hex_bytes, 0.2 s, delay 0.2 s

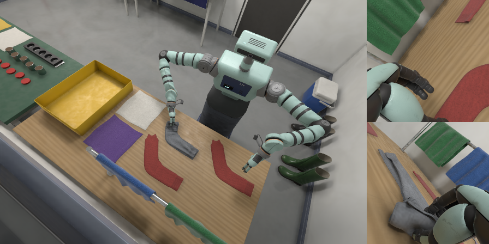R 24 1012 599, 2 88 -47, 1 -47 -88, 11, tips 13 28 105, 17 50 105, 3 53 105. L 436 880 278, 0 100 0, 67 0 74, 40, tips 13 -13 104, 18 -66 106, 3 -66 106. Base. Camera 1832, 8 85 52, 100 -10 0

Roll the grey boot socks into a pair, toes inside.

80C81980088D7FB7FDE537FE8277F38007F67F480C8048088008008008008008007F6800800800800800800800800800800800800
